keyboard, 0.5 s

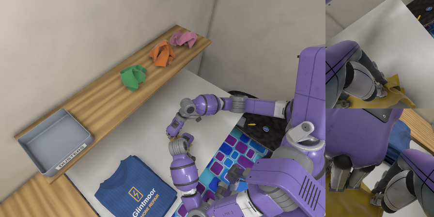R 69 929 420, 1 100 0, -71 1 -70, 0, tips 16 37 124, 21 50 126, 5 48 125, -12 47 122. L 137 929 362, 0 100 0, -52 0 -85, 0, tips 12 -39 125, 21 -52 126, 1 -52 125, -13 -48 122. Base. Camera 1826, 0 83 56, 100 0 0

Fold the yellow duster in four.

R> a2 f3 s3 q1 L> a2 f3 s2
